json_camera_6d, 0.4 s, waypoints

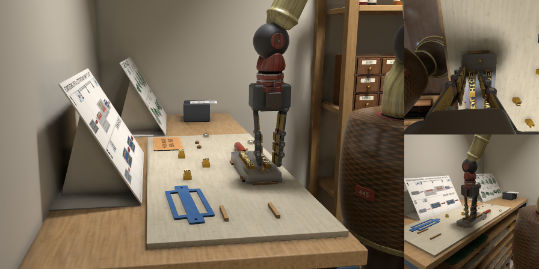R 161 54 1068, 1 98 22, -99 4 -11, 30. Base. Camera 1197, -1 -97 -22
{"arm": {"position": [0.161, 0.054, 1.068], "rotation": [0.119, 0.217, -0.969, -0.993, 0.036, -0.114], "gripper": 0.030}, "base": [0.000, 0.000, 0.000]}

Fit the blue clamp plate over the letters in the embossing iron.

{"arm": {"position": [0.122, 0.042, 1.031], "rotation": [0.134, 0.223, -0.966, -0.991, 0.036, -0.129], "gripper": 0.066}, "base": [0.000, 0.000, 0.000]}
